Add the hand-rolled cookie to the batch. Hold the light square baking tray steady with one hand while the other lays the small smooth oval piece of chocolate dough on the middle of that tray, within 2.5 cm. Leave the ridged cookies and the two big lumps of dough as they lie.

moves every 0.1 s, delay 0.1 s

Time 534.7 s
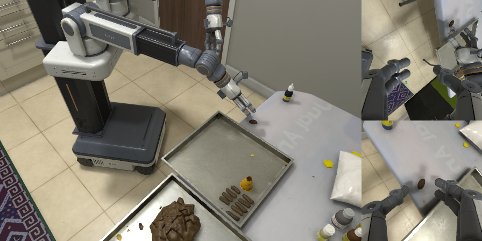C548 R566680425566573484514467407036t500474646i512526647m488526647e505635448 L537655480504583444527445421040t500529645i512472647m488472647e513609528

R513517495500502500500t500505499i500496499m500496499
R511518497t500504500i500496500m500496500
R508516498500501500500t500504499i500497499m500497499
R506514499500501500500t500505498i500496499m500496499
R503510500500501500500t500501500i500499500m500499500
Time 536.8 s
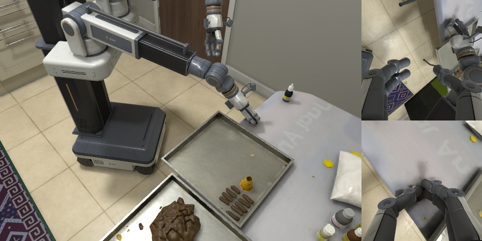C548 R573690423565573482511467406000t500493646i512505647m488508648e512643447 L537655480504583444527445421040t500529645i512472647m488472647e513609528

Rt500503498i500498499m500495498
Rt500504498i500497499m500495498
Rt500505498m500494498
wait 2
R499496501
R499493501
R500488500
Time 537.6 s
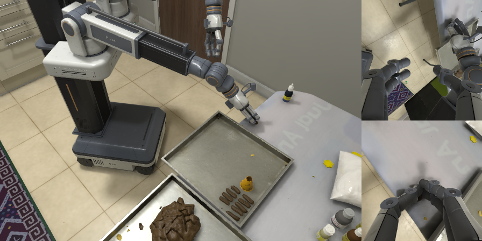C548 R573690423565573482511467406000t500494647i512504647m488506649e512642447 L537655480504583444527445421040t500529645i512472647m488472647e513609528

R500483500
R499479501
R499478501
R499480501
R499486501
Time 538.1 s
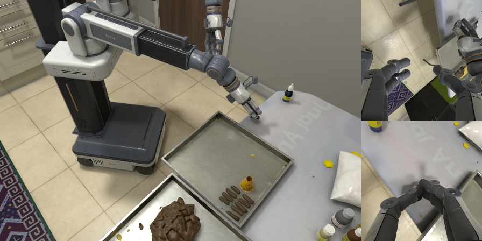C548 R573681423565573482511467406000t500494647i512504647m488506649e512635447 L537655480504583444527445421040t500529645i512472647m488472647e513609528

R499492501
hold
hold
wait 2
R495495494500501500500 L498500496499499501500
R490492485 L497502489499498502500
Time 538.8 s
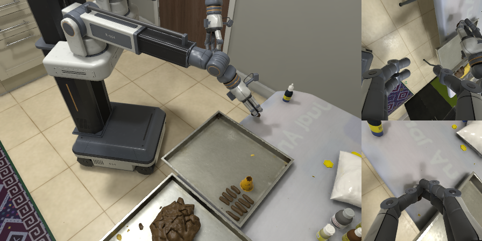C548 R573679422565574482511467406000t500494647i512504647m488506649e511634447 L537655480504583444527445421040t500529645i512472647m488472647e513609528

R482490473500502499500 L496505478498496503500
R476490464500502499500 L496507468497495504500
R471491457500503500500 L495510460496493505500
R470493454500503500500 L494512455496492506500
R469495453500503500500 L493515453496492507500
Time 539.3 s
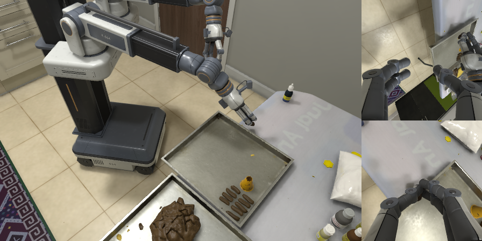C548 R561675404565573479507467406000t500494647i512504647m488506649e502631432 L535659463503580440539444427040t500529645i512472647m488472647e513614515

R469497454499503500500 L493516452496492507500
R469500455499503500500 L494516453495492507500
R470503456500503500500 L494517454495491507500
R473507460500503500500 L494519455495491507500
R478509466 L494521457496492506500
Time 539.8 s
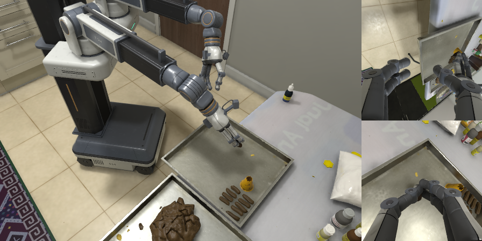C548 R547677381564573476502467406000t500494647i512504647m488506648e491632415 L532669438502576435556445438040t500529645i512472647m488472647e513624496

R485511478499502500500 L495522463496493505500
R491510489 L496521470496493505500
R496506497 L496518480497495504500
L498512489498497502500
L499506496
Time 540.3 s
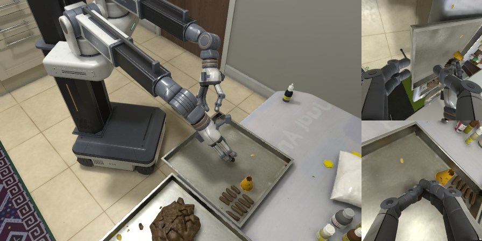C548 R542681374564573475501466406000t500494647i512504647m488506648e488636409 L530679424503573431566447447040t500529645i512472647m488472647e512634485

hold
L499498501500500500500
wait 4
R500498502 L500497502
hold
hold
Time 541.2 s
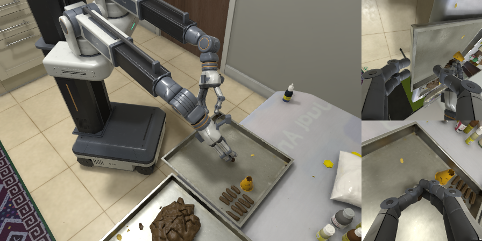C548 R543681374563573474501466406000t500494647i512504647m488506648e488636410 L530680424503573431566447447040t500529645i512472647m488472647e512635485

hold
L499503501t500496500i500504500m500504500
R499499501 L499508501t500495500i500505500m500505500
R499500501 L499513501t500495500i500505500m500505500
R500502501 L500516501t500498500i500502500m500502500
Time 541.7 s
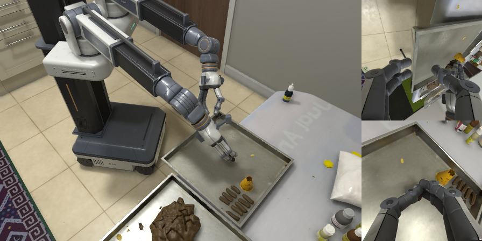C548 R543682374563573474501466406000t500494647i512504647m488506648e488636410 L530683424503573431566447447032t500525645i512476647m488476647e512637485

R500503501 L501517500t500495499i500504499m500504499
R500504502 L501515500500499500500t500499500i500501500m500501500
R499504501 L500511500t500496499i500504499m500504499
R499504501 L499507501t500499500i500501500m500501500
R499503501 Lt500496499i500503499m500503499
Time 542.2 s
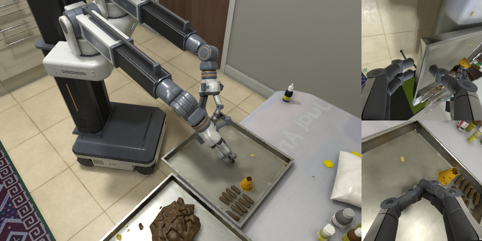C548 R543684374563573474501466406000t500494647i512504647m488506648e488638410 L531690423504573431567447448024t500521645i512479646m488479646e512644485

R499503502 Lt500497501i500504501m500504501
R499504501 Lt500497501
R499504501 Lt500497501i500504501m500504501
R499504501 Lt500495500i500505500m500505500
R499504501 Lt500495500i500506500m500506500
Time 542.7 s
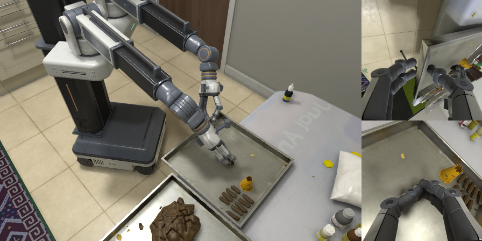C548 R543687374563573474501466406000t500494647i512504647m488506648e488641410 L531691423504573431567447448015t500516646i512484647m488484647e512644485

R499504501 Lt500495500i500506500m500506500
R500503501 Lt500495500i500506500m500506500
Lt500495500i500506500m500506500
R500500501 Lt500500499i500501499m500506499
R499500501 Lt500497498i500503498m500502498
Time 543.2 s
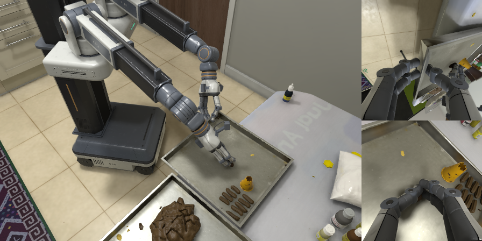C548 R543689374563573474501466406000t500494647i512504647m488506648e488643410 L531690423504573432567447448005t500512646i512489648m488491648e512644485

R499501501t500504498m500495498 Lt500493497i500505498m500504498
R499499501t500500498i500502499m500499498 Lt500491497i500506498m500504498
Rt500492499i500510500m500507499
R499497501t500487499i500515499m500512498 Li500506498m500505498
R499496502t500486500i500513500m500513499
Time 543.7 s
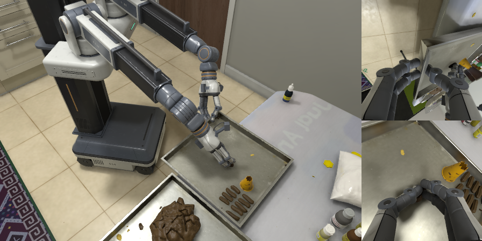C548 R543690374563573474501466406006t500488646i512511647m488511647e488643410 L531691423504573432567447448004t500511646i512490647m488491647e512644485

Rt500492500m500508500
Rm500504500
hold
hold
R499493501t500492500i500508500m500508500
R497487502t500489500i500511500m500511500 Lt500495498i500505499m500504499
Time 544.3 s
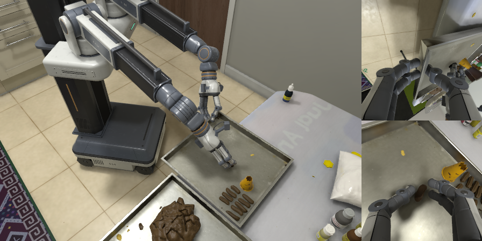C548 R543689375563573475501466406025t500479646i512520647m488520647e488642410 L531691423504573432567447448004t500511646i512490647m488491647e512644485

R493478503i500510500 Lt500498499i500502499m500501499
R489472504 Lt500501500i500499500m500499500
R485468506 Lt500502500i500498500m500498500
R481468507 Lt500503500i500496500m500497500
R477470508 Lt500504500i500495500m500495500
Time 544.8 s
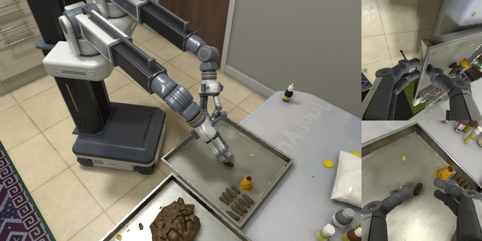C548 R537676377563573474501466406044t500469646i512530647m488530647e483632412 L531690423504573431567447448008t500514646i512488647m488489647e512644485

R475473509 Lt500511500i500489500m500488500
R474476510 L500494501500501500500t500516500i500484500m500482500
R474479510 L500488501500502500500
R476483509 L499479503500504500500i500491499
R480486508 L498473506500505500500
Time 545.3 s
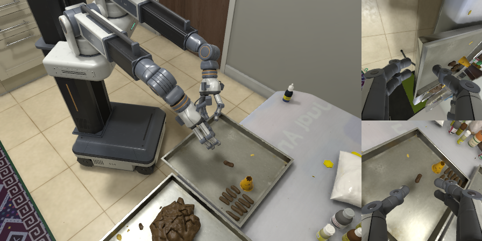C548 R524666381563573474501466406044t500469646i512530647m488530647e471623417 L531687424502573432565447446042t500530646i512471647m488471647e513640485

R485490506 L498469510500506500500
R490494504 L497468513500506500500
R495496502 L496470516500506500500
L495473518499506500500
L495480516499505500500
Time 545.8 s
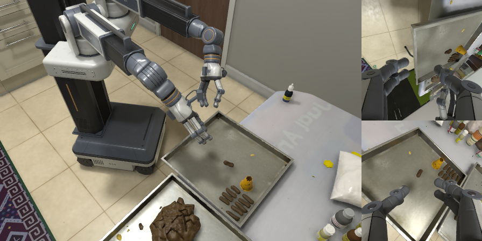C548 R520663382563573474501466406044t500469646i512530647m488530647e467621419 L529672430495573432559447439044t500531646i512470646m488470647e515628490

L496487513500503500500
L498494507
hold
hold
hold
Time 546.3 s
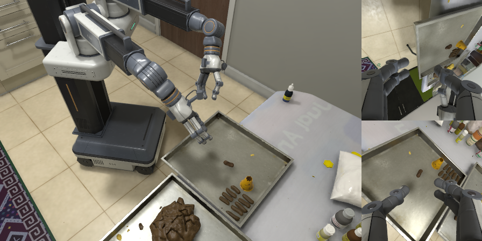C548 R520663382563573474501466406044t500469646i512530647m488530647e467621419 L528669433493573432558447438044t500531646i512470646m488470647e515626493

hold
hold
hold
hold
hold
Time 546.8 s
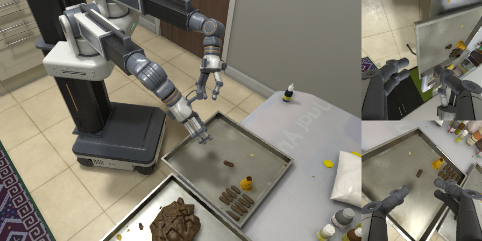C548 R520663382563573474501466406044t500469646i512530647m488530647e467621419 L528669433493573432558447438044t500531646i512470646m488470647e515626493

done
